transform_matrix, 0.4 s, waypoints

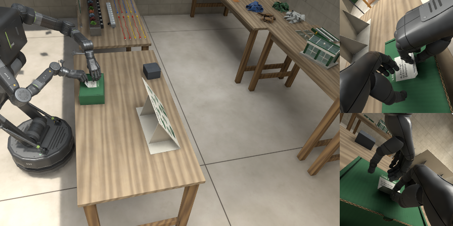R 481 0 108, 46 11 -88, 87 12 47, 0, tips 15 42 124, 17 53 125, 6 45 63, -10 43 56, -22 42 51. L 516 51 113, -2 3 -100, -55 84 4, 50, tips 15 -14 125, 21 -79 126, 4 -79 126, -12 -80 122, -27 -82 109. Base. Camera 1044 -1487 1324, 2 72 -70, 99 5 9
right matrix: -0.159 0.872 0.463 0.481 0.987 0.123 0.107 0.000 0.036 0.474 -0.880 0.108; gripper: 0.000; thumb: 0.015 0.042 0.124; index: 0.017 0.053 0.125; middle: 0.006 0.045 0.063; ring: -0.010 0.043 0.056; little: -0.022 0.042 0.051
left matrix: -0.838 -0.546 -0.023 0.516 -0.546 0.837 0.031 0.051 0.002 0.039 -0.999 0.113; gripper: 0.050; thumb: 0.015 -0.014 0.125; index: 0.021 -0.079 0.126; middle: 0.004 -0.079 0.126; ring: -0.012 -0.080 0.122; little: -0.027 -0.082 0.109
base: 0.000 0.000 0.000

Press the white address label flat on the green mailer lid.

right matrix: -0.159 0.873 0.462 0.480 0.987 0.124 0.107 0.000 0.036 0.473 -0.881 0.104; thumb: 0.016 0.049 0.122; index: 0.018 0.045 0.122; middle: 0.006 0.044 0.063; little: -0.021 0.041 0.051
left matrix: -0.837 -0.547 -0.018 0.518 -0.547 0.836 0.030 0.042 -0.001 0.035 -0.999 0.095
